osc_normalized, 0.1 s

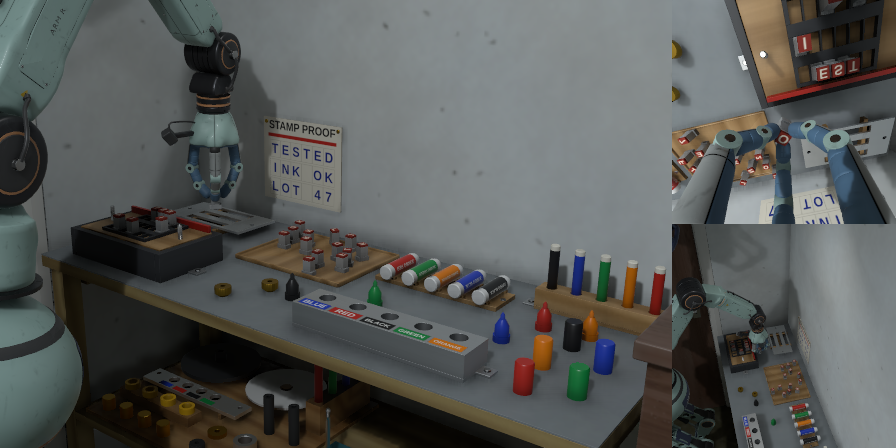R 427 159 122, 2 6 -100, 54 84 6, 13, tips 0 -14 146, 13 7 146, -14 7 146. Base. Camera -410 -1071 517, 65 70 -29, 74 -68 1

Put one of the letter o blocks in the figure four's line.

[-0.165, 0.048, -0.001, 0.008, -0.002, 0.245, 1.00, 0.000, 0.000, 0.000, 0.000, 0.000, 0.000, 0.000, 0.000, 0.000, 0.000, 0.000, 0.000]
